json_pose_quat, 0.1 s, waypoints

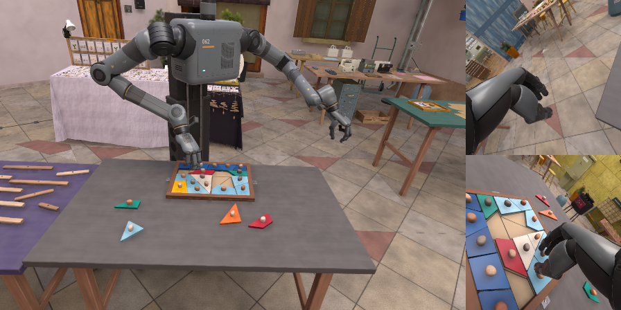R 235 -209 82, -1 -1 -100, 99 -11 -1, 27, tips 17 25 123, 26 69 124, 6 68 125, -13 40 66. L 532 439 152, 1 0 -100, -96 -28 -1, 27, tips 17 -25 123, 25 -68 125, 6 -69 125, -13 -40 67. Base. Camera 1042 -733 674, -64 60 -49, 66 75 6
{"right": {"position": [0.235, -0.209, 0.082], "rotation": [0.000, -0.744, -0.668, 0.006], "gripper": 0.027, "thumb": [0.017, 0.025, 0.123], "index": [0.026, 0.069, 0.124], "middle": [0.006, 0.068, 0.125], "ring": [-0.013, 0.040, 0.066]}, "left": {"position": [0.532, 0.439, 0.152], "rotation": [0.004, -0.801, 0.598, -0.003], "gripper": 0.027, "thumb": [0.017, -0.025, 0.123], "index": [0.025, -0.068, 0.125], "middle": [0.006, -0.069, 0.125], "ring": [-0.013, -0.040, 0.067]}, "base": [0.000, 0.000, 0.000]}

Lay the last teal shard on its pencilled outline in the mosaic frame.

{"right": {"position": [0.237, -0.259, 0.081], "rotation": [0.001, -0.575, -0.818, 0.000], "gripper": 0.028, "ring": [-0.013, 0.040, 0.067]}, "left": {"position": [0.532, 0.439, 0.151], "rotation": [0.002, -0.797, 0.604, -0.001], "index": [0.025, -0.069, 0.125], "ring": [-0.013, -0.040, 0.066]}, "base": [0.000, 0.000, 0.001]}
